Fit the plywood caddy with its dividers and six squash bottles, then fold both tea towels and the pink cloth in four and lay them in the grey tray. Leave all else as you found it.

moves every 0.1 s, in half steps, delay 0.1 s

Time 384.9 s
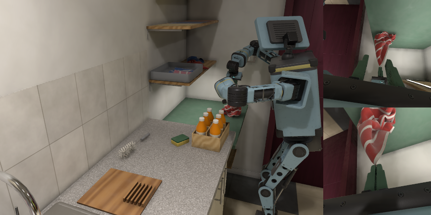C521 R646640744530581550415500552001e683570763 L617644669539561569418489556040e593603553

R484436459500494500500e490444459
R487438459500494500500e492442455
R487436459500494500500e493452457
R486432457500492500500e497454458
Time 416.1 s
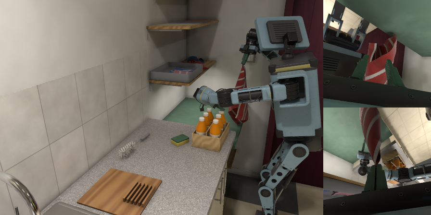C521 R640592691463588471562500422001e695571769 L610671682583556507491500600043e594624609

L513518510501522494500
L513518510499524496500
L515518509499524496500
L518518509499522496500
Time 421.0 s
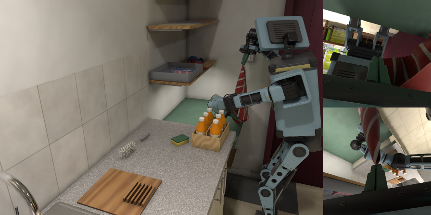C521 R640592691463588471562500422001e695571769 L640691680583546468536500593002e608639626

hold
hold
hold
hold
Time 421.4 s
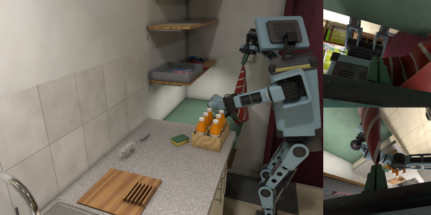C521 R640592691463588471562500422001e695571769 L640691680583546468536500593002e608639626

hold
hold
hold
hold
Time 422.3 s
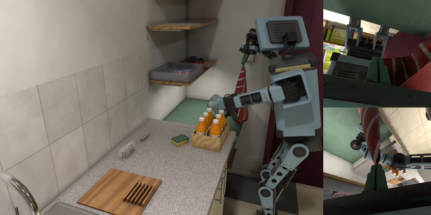C521 R640591692463589472561500420001e695571769 L640691680583546468536500593002e607638626

R494492528503522497500 L497476500501500504500e484476493
R496494529505524496500 L497476500502500506500
R496496529503524495500e512486498 L498474501502498506500
R496494527502524496500 L496470501502498506500
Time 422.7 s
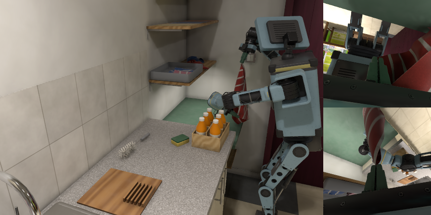C521 R639590698462590480546500411001e698569769 L639685680581550469536500593002e604634624

R497496528502526496500 L497472500502498506500
R497498531502526496500 L497472497504498507500
R498498530502528496500 L496470498504498507500
R500498528502528496500 L496468498502496509500
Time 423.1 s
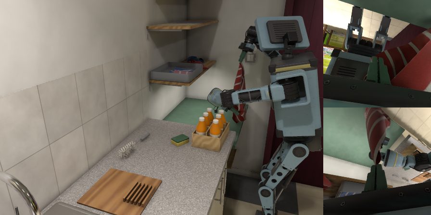C521 R638589704462592488528500404001e700567769 L639679680579555471534500594002e600629620

R500498528502528496500 L496468498502496509500
R501498530502530496500 L496468498503496510500
R503500529500532497500e514490499 L496468498503496510500
R504502527500532497500e514490499 L496466498504496512500
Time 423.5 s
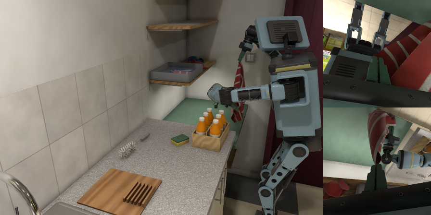C521 R638589711462593497506500400001e702566769 L638672679575561475531500595002e597623617

R507504528500532497500e516492500 L495464497504492512500
R507504531502534499500 L495462497504490515500
R507508531502536499500 L493460495504486515500
R508510529500536497500 L493458495504484517500
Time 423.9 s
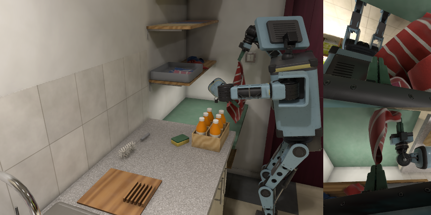C521 R640590717464593507481500402001e705565769 L637664678570570482524500597002e593616611

R508514529500536497500 L492460494504482517500
R507514528499536498500 L492460494502482519500
R508516529499536498500 L491460492502480519500e489448468
R508516529502538499500 L491462492502478519500
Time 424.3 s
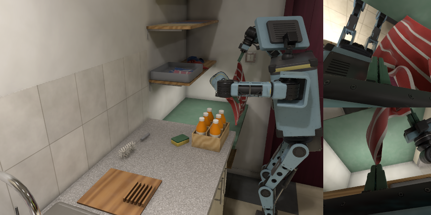C521 R642593723469594515455500411001e707565770 L635655677561579493511500599002e590606604

R509518526502538499500 L490464490501478520500
R509516524500536500500e508498501 L491466489499478521500
R511518522500536500500e511496501 L490468488499478521500
R513520523501536502500 L490468488499476521500
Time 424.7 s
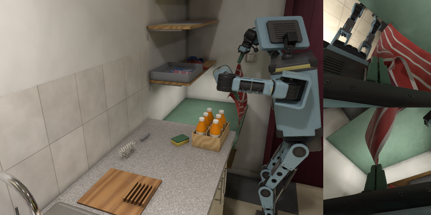C521 R644597729474594523432500426001e708565770 L633648674548588503494500600002e589595597

R515524521501538502500 L487470484496474521500
R515522519504538502500 L488470482495472522500
R517524517504536502500 L486472480495470522500
R518528516504536502500 L485472479493470523500
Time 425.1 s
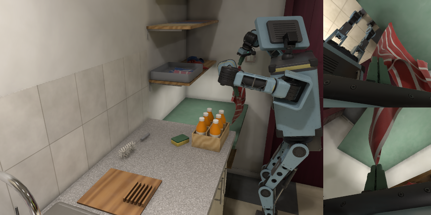C521 R647602733481593532415500448001e709566770 L630642671531595508474500597002e591584592

R520528515504536502500 L485472479492470522500
R519530513504536502500e500496497 L485476479491470520500
R516530513505534503500 L487482477488470520500e519448495
R514530511507532502500 L488484479488470520500
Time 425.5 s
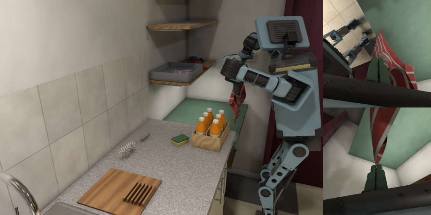C521 R651609736488592539404500472001e709566771 L627637666514599507453500588002e594573589

R514528511506530501500 L490488482490472519500
R514530511504530499500 L489492483488474517500
R512530511503530500500 L489496483487476516500
R510530510503528500500 L490496485487476513500
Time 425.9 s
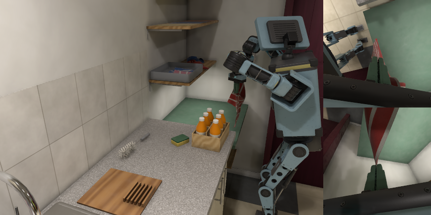C521 R654615738498590543400500495001e707567771 L624635662500600500436500577002e598566591

R512530508504526499500e493494495 L491496486487476513500
R511530507504524499500e496486493 L491496486487476513500
R509530508503524500500e495492494 L493498485486476511500
R509530508503524500500e490502498 L491498486486478511500
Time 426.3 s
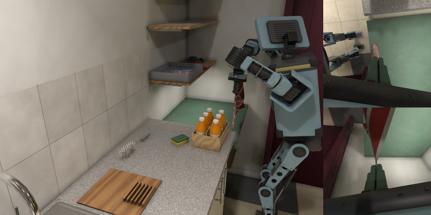C521 R656622740506589545401500514001e706566770 L622634659491599489424500564002e601561594

R509532508504524499500e490502500 L493500488486478511500
R508532506504522499500e486504499 L493498488486478509500
R507530505503520500500e487508500 L493496488488480507500
R508530504503520500500 L494500489488480507500
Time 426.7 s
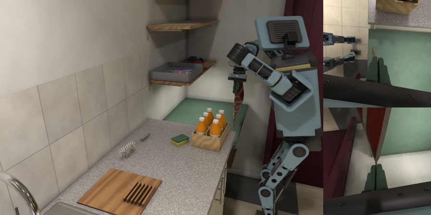C521 R658629741515588546405500530001e703567770 L621634656487597478414500552002e603558598

R507528505503518500500 L494500489488482507500
R505528503503516497500 L495500491488484504500
R504518502502510499500 L498500494493490504500
R500506500500504500500
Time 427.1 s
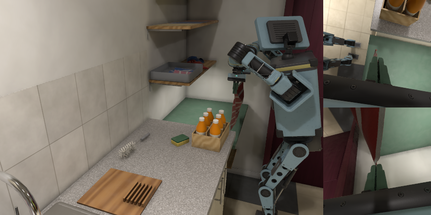C521 R659634742520587546409500541001e700569770 L620634655486594469409500542002e605557602

hold
hold
hold
hold
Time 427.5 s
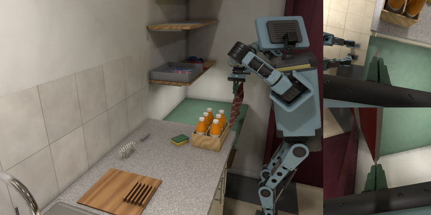C521 R659634742520587546409500541001e700569770 L620634654485594469409500542002e605557602

L500500500500498500500
hold
hold
hold
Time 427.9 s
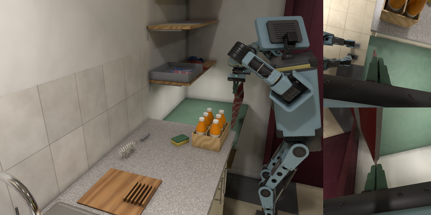C521 R659634742520587546409500541001e700569770 L620634654486594469409500541002e605557602

hold
hold
hold
hold
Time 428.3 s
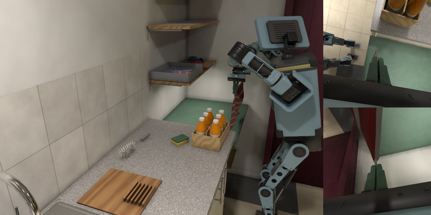C521 R659634742520587546409500541001e700569770 L620634654486594469409500541002e605557602

hold
hold
hold
hold
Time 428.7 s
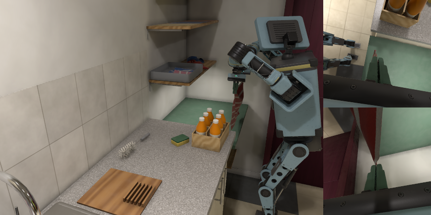C521 R659634742520587546409500541001e700569770 L620634654486594469409500541002e605557602

hold
R501502502 L499502498502500499500
R500506503 L499506498
R500508503 L496508498503500497500e499498496
R501510504 L496510498e498498494
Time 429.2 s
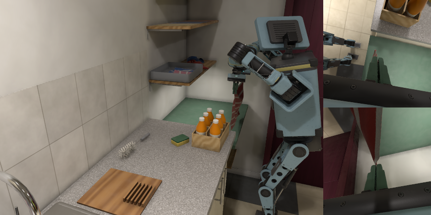C521 R659635742520587545409500541001e700570770 L620635654486594470409500541002e605557601

R501510504 L496510498504500499500
R499512506 L497512497504500499500
R499508506 L497508497504500499500
R500506503 L499506498
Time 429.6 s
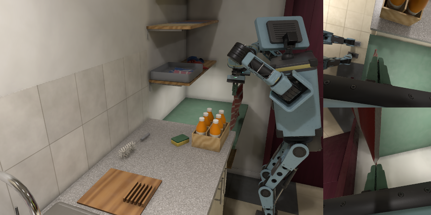C521 R659637743520587546409500541001e701571771 L619637654487595472409500542002e604558599

R500504500 L497504500502498499500
R500502500 L500502500
L500500500
hold
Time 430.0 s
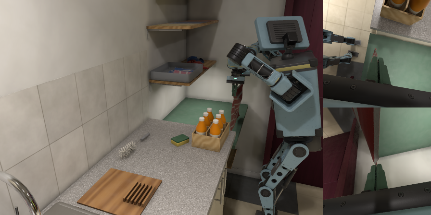C521 R659638744521587546409500541001e700571771 L619638653488596473409500541002e603559598

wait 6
R500502503 L499502498
R500504503 L497504500
R498508504 L496506498502500499500
R498508504 L494508499
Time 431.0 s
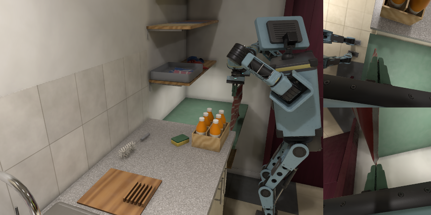C521 R659638744520587545409500541001e700572771 L618638653488596473409500541002e603559598

R498506504 L494508499503500500500
R497504503 L496506498
R498504501 L499502498
hold
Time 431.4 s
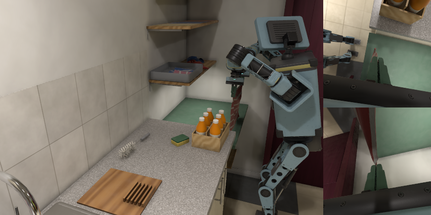C521 R659640745520587545409500541001e700573772 L617640653488596475409500541002e602560597

hold
hold
hold
hold
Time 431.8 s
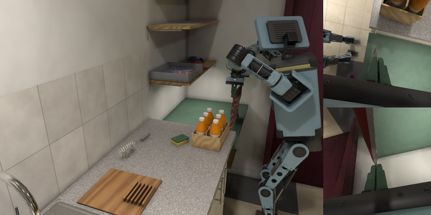C521 R659640745520587545409500541001e700573772 L617640653488596475409500541002e602560597

hold
hold
hold
hold
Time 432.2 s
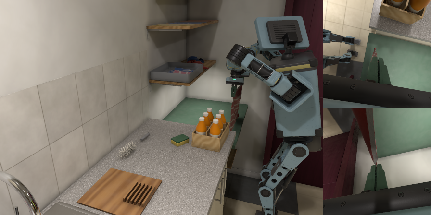C521 R659640745520587545409500541001e700573772 L617640653488596475409500541002e602560597

hold
hold
hold
hold
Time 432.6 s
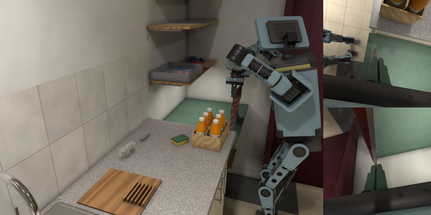C521 R659640745520587545409500541001e700573772 L617640653488596475409500541002e602560597

hold
hold
R495504509 L495506507497500500500
R490508516 L487514513496500501500
R484514521 L481520518
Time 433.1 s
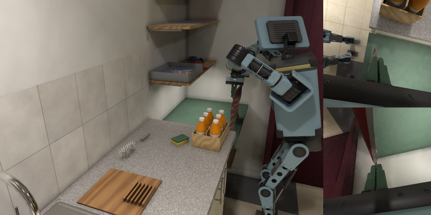C521 R658640746520587546409500541001e700573772 L617641654488596474409500541002e602561600

R481516521 L478520518497500503500
R474518519 L474522516
R469520515501500502500 L469524515500500503500
R464526516503498503500e477506493 L461528516503500503500
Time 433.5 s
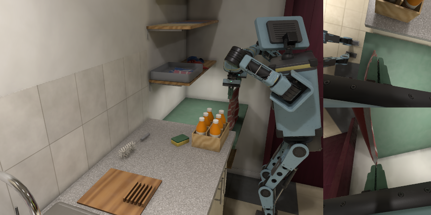C521 R653644750521587545409500541001e698576772 L612645658487595472409500541002e601565604

R458528518501498504500e477506493 L457528517502502506500
R454530519502496506500 L454530519502502506500
R452534521504496507500 L452534521504502507500
R451536522504496507500 L449534523505502509500
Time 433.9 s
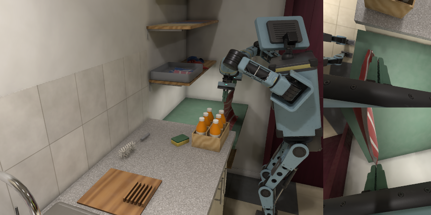C521 R644650754517586547408496539001e692578771 L602652662484595473409496542002e599570606

R450540520504494507500 L448538522505504509500e497520518
R450544520504494507500 L448542522503504510500
R448544522503494510500 L448544522503504510500
R449548523503494510500 L450548520505502509500
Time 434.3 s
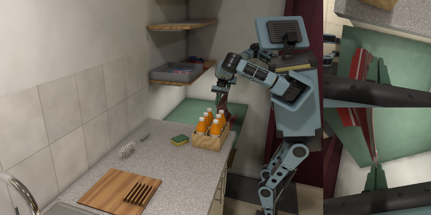C521 R633659759511586550407491536001e686583770 L591660667477594476411489544002e598575611

R448550522503494510500 L448548522505502509500
R450552520505496509500e475546497 L448550522505504509500
R450552520504496507500 L449550523505504509500
R451550522502494509500 L451550522503504510500
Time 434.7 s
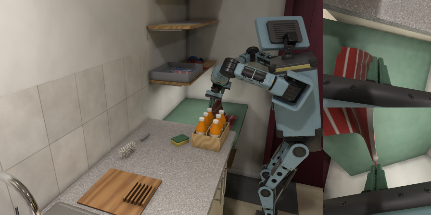C521 R623670764504585553407484532001e680592769 L580671672471594480413483546002e597584615

R451546522503494510500 L451548522503502510500
R454550519504496507500 L451548519505502509500
R454550519502496506500 L454548519504504507500e496556511
R454546519502496506500 L455546518504504507500e498558510
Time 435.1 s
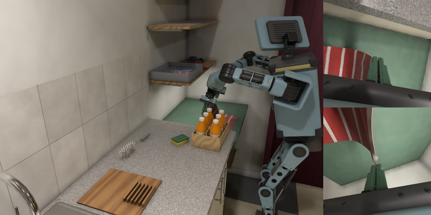C521 R612681769497584555407478528001e674599766 L570682677465592483415476547002e596594619

R457544517502496506500 L455546518504502507500e503550516
R461540516502496506500 L458540518504502507500
R464538516502498506500 L464538516502502506500
R464530516502498506500 L466528515502502506500e507542512
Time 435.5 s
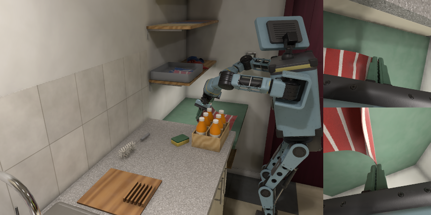C521 R603690773493583556407475526001e669606762 L561691681461591485417472548002e597604623

R468528511501498504500 L469528512e506546508
R472524510501498504500 L470524511503502503500e508540509
R475522510 L473522511503502503500
R478516511503498503500 L478516511501500504500
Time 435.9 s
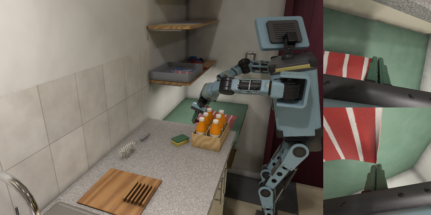C521 R596696776490582557407472524001e665611758 L554697684459590487418469548002e599613626

R482516507501498502500 L482516507501500504500
R491510505 L488508504
R496502501
hold
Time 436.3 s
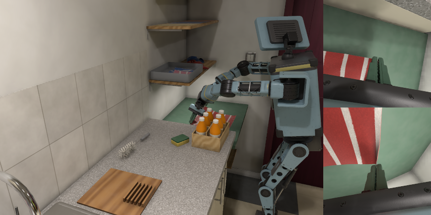C521 R593698777489581557407471523001e664613756 L551700685457589487419467548002e601616628

hold
hold
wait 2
R509490498499502498500 L507490496499500496500
R518482493498504494500 L518482493496498493500
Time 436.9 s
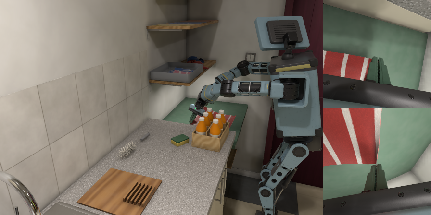C521 R594698777489582557407471524001e664613757 L552699685458590487418468548002e601615627

R525474487496506493500 L527476489495496491500
R533474483494506489500 L534476485496496488500
R539472484496506488500e510470512 L537472482496496488500
R543472483496508488500 L545474482494496487500
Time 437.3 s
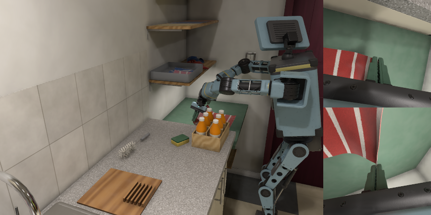C521 R601692774497584554407478528001e666608760 L559693682465592483415476547002e598609624

R549476481494510487500 L549476478493494485500
R552476478493510485500 L554476477493494482500
R557478475494508487500 L558478476495494484500
R559482475496508488500 L559482475494494487500
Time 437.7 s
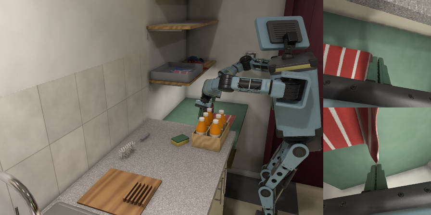C521 R612687769509586550407489535001e670603763 L570688677476594478411488545002e596604619

R561488474497506490500e521482516 L561490474494496489500
R559496475496504493500e523484515 L561498474496498493500
R558502476 L557502475499498496500
R554502477 L554502477
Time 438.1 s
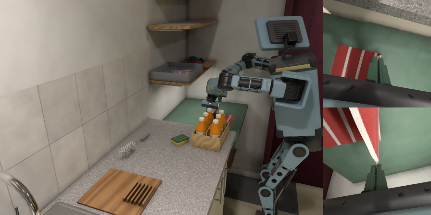C521 R624685763514586548408494538001e676600767 L582686671481595475410493543002e594600615

R552508478500502497500 L552510478497498497500
R545508482 L546508481
R537510485 L539508484
R530510486 L528508487
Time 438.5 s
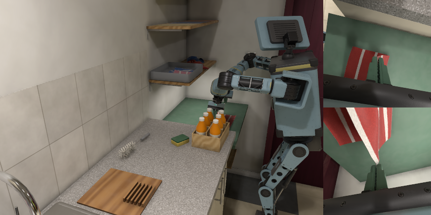C521 R634687759515586548408495539001e680601770 L592688666482595474410494543002e593600612

R519506492 L516506492
hold
hold
hold
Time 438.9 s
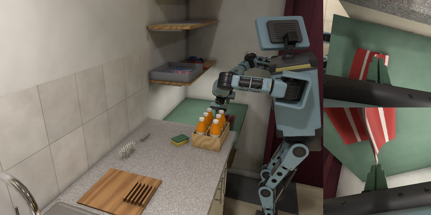C521 R637688758516586548408495539001e681601770 L594689665482595474410495542002e593600612

hold
hold
hold
hold
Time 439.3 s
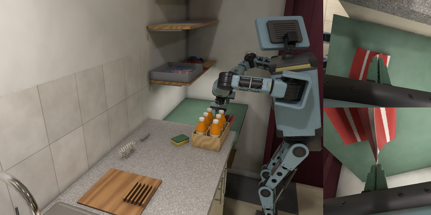C521 R637688758516586548408495539001e681601770 L594689665482595474410495542002e593600612

hold
hold
R508506494501498504500 L506506498500502503500
R517514489504496507500 L512514493501502507500e502494506
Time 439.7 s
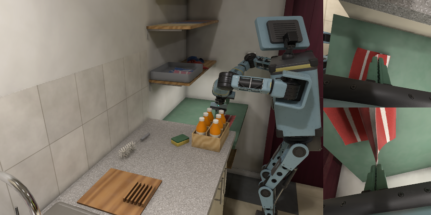C521 R637688757514586548408494538001e681601770 L595689665481595474410494543002e593600612

R524522485503494510500e517526512 L517520489502504512500
R527526483504492512500e521530514 L517522486501506514500
R530530483507490515500e518528509 L521528485501506517500
R529534482508490516500e519534508 L523532484502506519500
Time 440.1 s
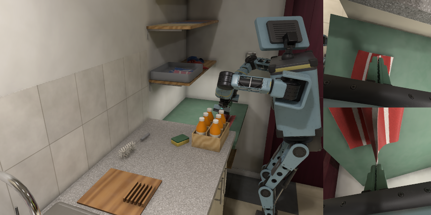C521 R643694754504585552407484532001e685606772 L599694662470593476413484546002e594600615

R532540479507490518500e522548508 L523540484502506519500
R530542480508488519500e519548505 L521542485502508519500
R529542484508488519500e521550504 L520542486501508520500e507540518
R521536488507490515500e523550502 L517534489502508519500e504548507
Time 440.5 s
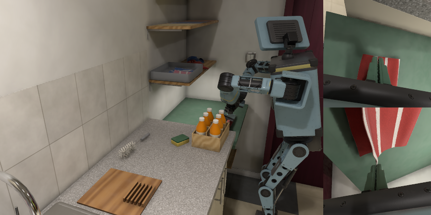C521 R649702750488581557407470523001e689617774 L603703659456588480419471550002e596605619

R515524493505494509500 L511524491502504512500e501534502
hold
R500500500
hold
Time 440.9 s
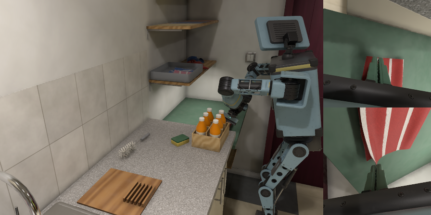C521 R651705749483579558408466520001e691621774 L605706658452586482421466551002e596609619

hold
R506512498501496504500 L504510499502502506500
R511522494503494510500e513528500 L509522495502504512500e504530505
R512524496505494509500e518534500 L511524494500506510500e503540500
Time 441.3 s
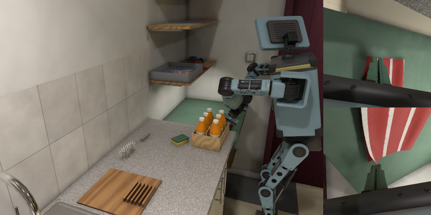C521 R652708748479578559409463517001e692624774 L606708658448584483423463552002e596613620

R507518496504496507500e516528500 L506516498501504507500e502532496
L503508500502502506500
L502504499
hold
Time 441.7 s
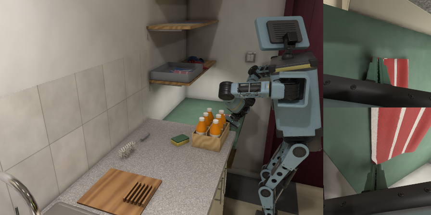C521 R653710748476576560410459515001e694627773 L607710657445582485425460553002e597617620

hold
R503500500500500500512 L502498499500500500511
R506496498500500500515 L506496498500500500514
R510494497 L510494497
